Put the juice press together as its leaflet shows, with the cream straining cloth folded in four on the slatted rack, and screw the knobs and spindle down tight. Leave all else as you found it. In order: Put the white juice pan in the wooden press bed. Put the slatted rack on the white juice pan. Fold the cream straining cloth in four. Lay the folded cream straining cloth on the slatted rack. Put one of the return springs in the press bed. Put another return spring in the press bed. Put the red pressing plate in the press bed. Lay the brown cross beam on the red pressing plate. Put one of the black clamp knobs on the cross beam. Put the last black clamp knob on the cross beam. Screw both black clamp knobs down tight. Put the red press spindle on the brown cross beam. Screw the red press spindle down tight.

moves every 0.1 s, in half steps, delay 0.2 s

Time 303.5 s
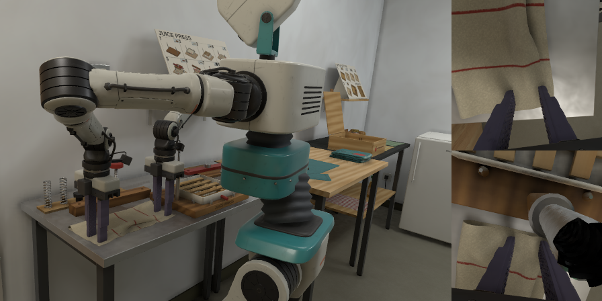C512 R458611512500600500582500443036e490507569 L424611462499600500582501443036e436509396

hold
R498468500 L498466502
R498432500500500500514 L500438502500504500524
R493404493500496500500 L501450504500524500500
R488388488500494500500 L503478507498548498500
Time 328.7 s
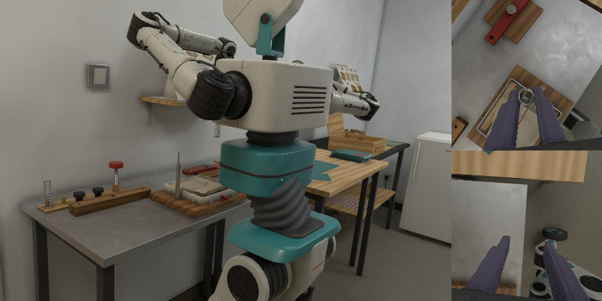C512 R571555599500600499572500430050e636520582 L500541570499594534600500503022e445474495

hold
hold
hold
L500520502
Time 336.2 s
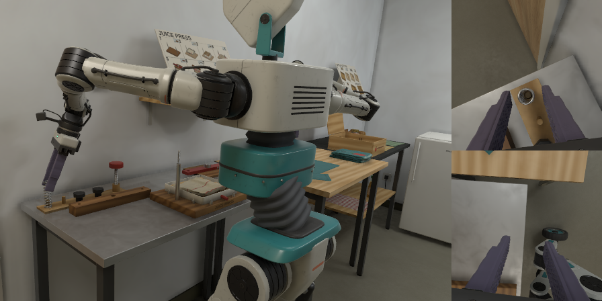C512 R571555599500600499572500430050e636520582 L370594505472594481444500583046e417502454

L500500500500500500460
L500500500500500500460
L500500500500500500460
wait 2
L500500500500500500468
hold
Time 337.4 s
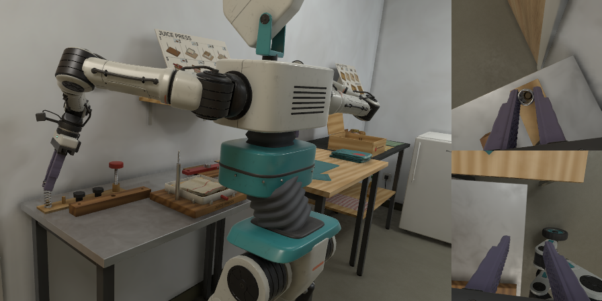C512 R571555599500600499572500430050e636520582 L370593505472594481444500583021e417502454

L502454500
L500460500
L498466500
L500482500
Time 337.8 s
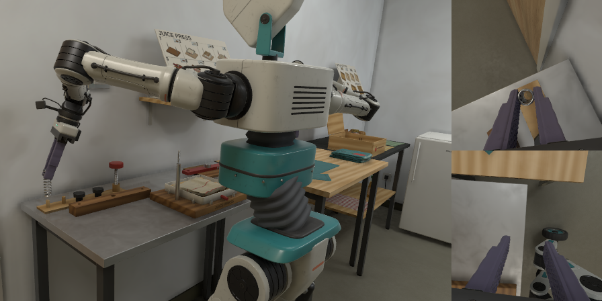C512 R571555599500600499572500430050e636520582 L370584505472594481444500583021e417498452

L500494500
hold
hold
L527490512500508500500
L557478526500518500500
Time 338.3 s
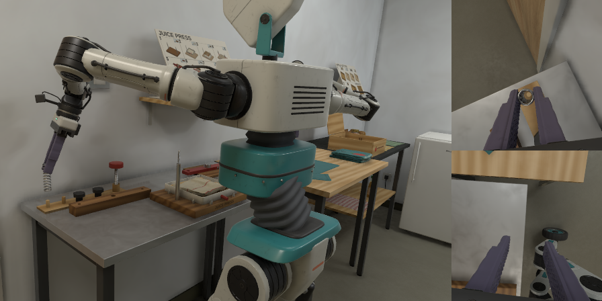C512 R571555599500600499572500430050e636520582 L370581505472594481444500583021e418496451

L582466536500526500500
L597460542500532500500
L605456542498534498500e510464501
L608456536498534498500e511462506
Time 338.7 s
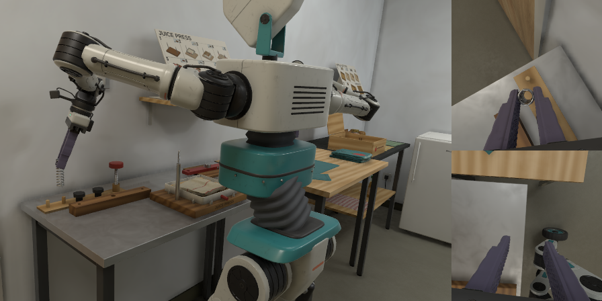C512 R571555599500600499572500430050e636520582 L381576510469594485454499589021e418493450

L609454532500534498500e511466506
L609452528500534498500e513466510
L610452524498534498500
L610452520498534498500
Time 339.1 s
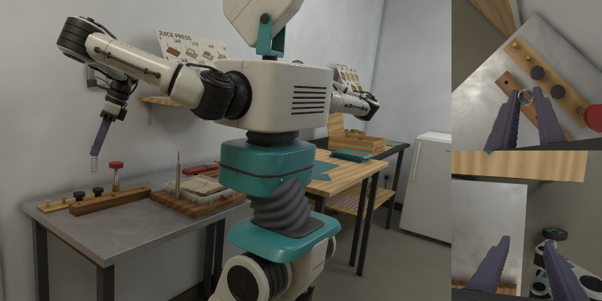C512 R571555599500600499572500430050e636520582 L404566519466594494480499598021e421485450

L613450516498534498500
L611450514500536498500
L612452510500536498500
L614452506498534500500e530456529
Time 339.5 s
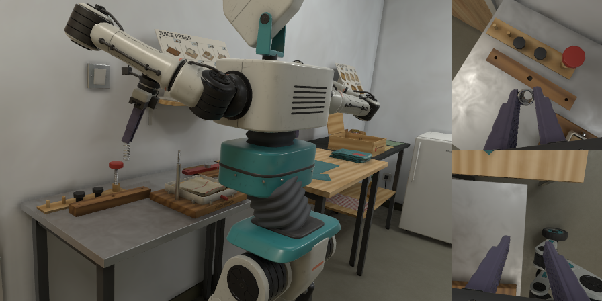C512 R571555599500600499572500430050e636520582 L429555523465594502506500600021e424477454

L615456504498534500500e534454531
L609464504498532498500
L586482504498522498500
L560500505500512498500
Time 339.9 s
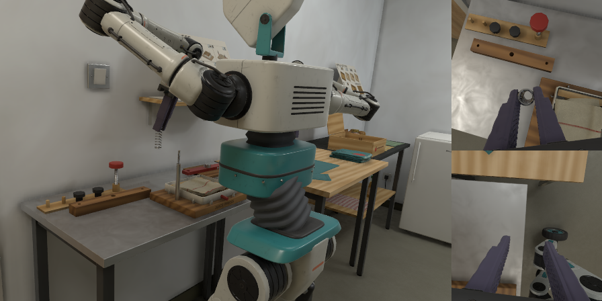C512 R571555599500600499572500430050e636520582 L457543525467594512535500594021e432466462

L532504505
L510502501
hold
hold
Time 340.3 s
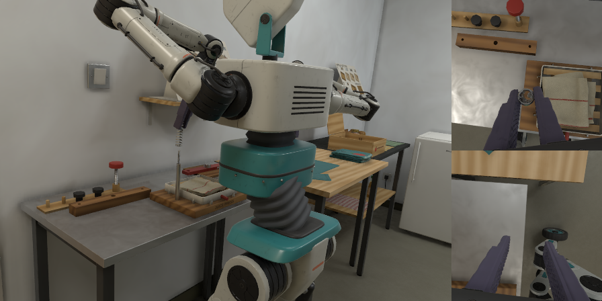C512 R571555599500600499572500430050e636520582 L467543526468594515543500590021e435465466

L502520500
L500540500
L500550500
L500552500e495514518
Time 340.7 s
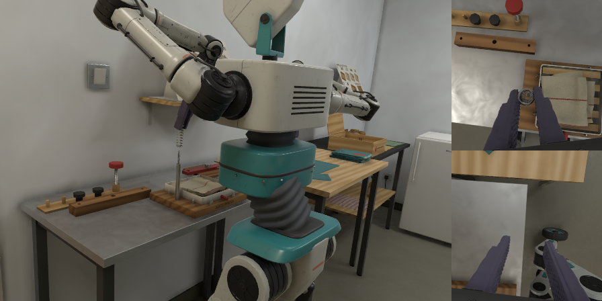C512 R571555599500600499572500430050e636520582 L468546526469594515543500590021e434466468

L500542500
L500530500
L500520500
L500514500
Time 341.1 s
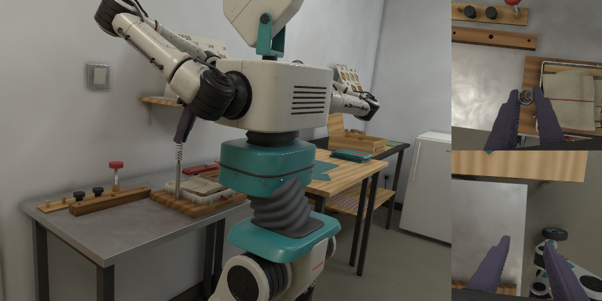C512 R571555599500600499572500430050e636520582 L468555526469594515543500590021e433469471

hold
hold
hold
L500522500
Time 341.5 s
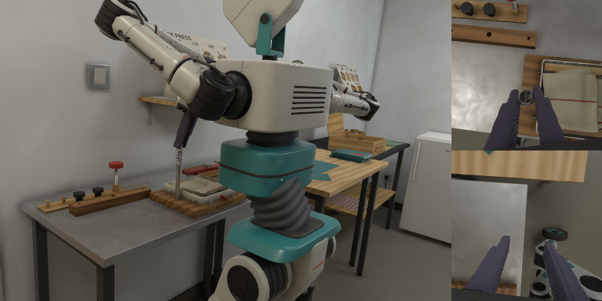C512 R571555599500600499572500430050e636520582 L468559526469594515543500590021e433470473

L500548500
L500564500
L500568500
L500572498e499534532
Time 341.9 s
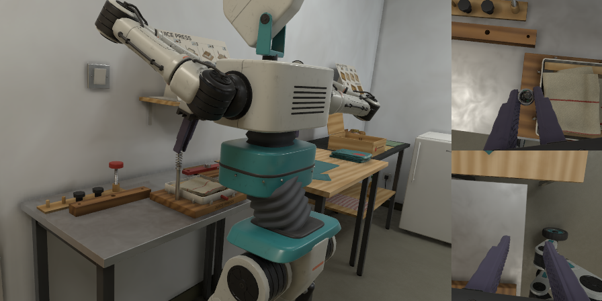C512 R571555599500600499572500430050e636520582 L468564526469594515543500590021e432473475

L500570500e500534530
L502562500e500534528
L502552500
L500538500
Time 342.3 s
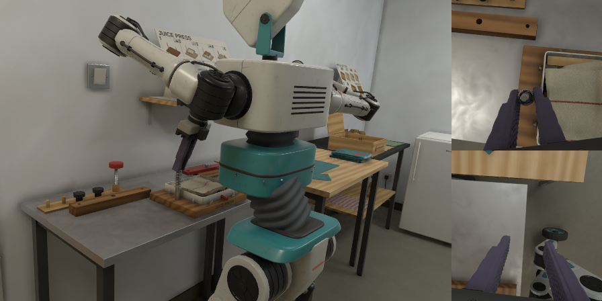C512 R571555599500600499572500430050e636520582 L468581526469594515543500590021e432483484

L500524498500500500515
L500510500
L500504500
hold
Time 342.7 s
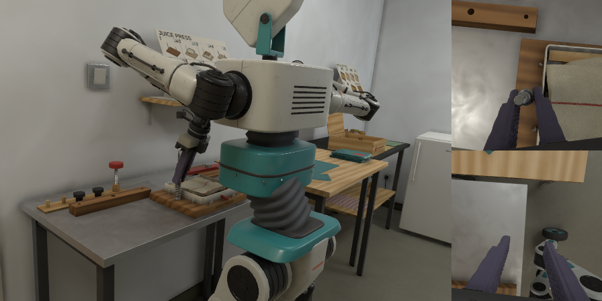C512 R571555599500600500572500430050e636520582 L468589526469594515543500590021e432487487

hold
hold
R478502513504510503509 L500466500
R452504527505524507500 L500432500
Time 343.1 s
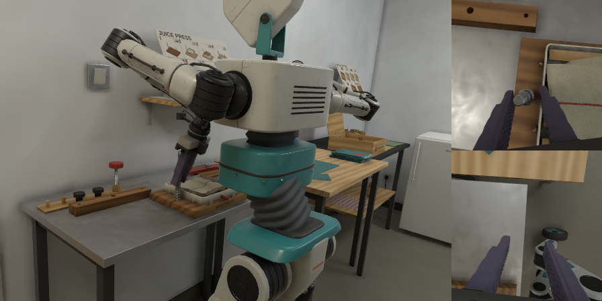C512 R571555599500600499572500430050e636520582 L468589526469594515543500590036e432487487

R428508540506536511500 L498404500
R410514550510546514500 L496388499500500500514
R399522556510552518500 L480388495e498444429
R394530559509554520500 L462400486496500497500e486460413
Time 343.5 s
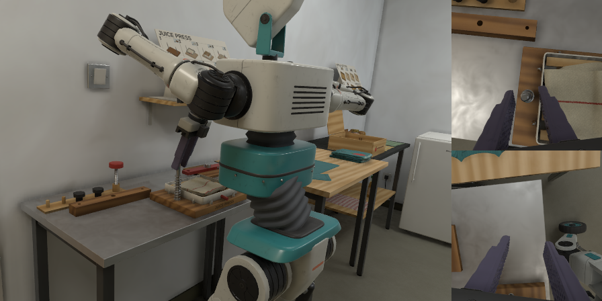C512 R555557608494600505551508414059e630513590 L467569526469594515543500590036e432475477

R399540558509554522500 L446430456490500484500e463498381
R403552555508554525500 L439460420486500472500e451534351
R414570548506554527500 L447484393483500465500e460556345
R427586542504552527500 L458498383481500465500e477564353
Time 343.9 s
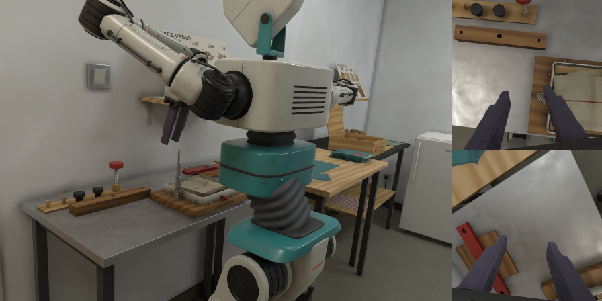C512 R536565619485598514515516403059e621508598 L459553519477597511543500590050e428471460

R443598534504552529500 L465508382485500476500e497564366
R447602529502552531500 L466514388492500487500e514562377
R433588529499550532500 L466514412495500495500
R416566532499550532500 L470514443
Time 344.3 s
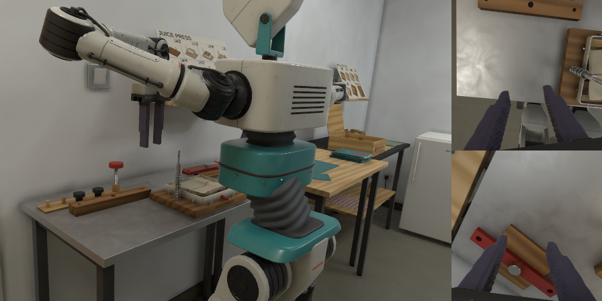C512 R520585627474593525472517406059e612508603 L450553494499600502543499590050e423485426

R408536537498546530500 L482510471
R408506537496538528500
R423492529497524520500
R444490522501510510500
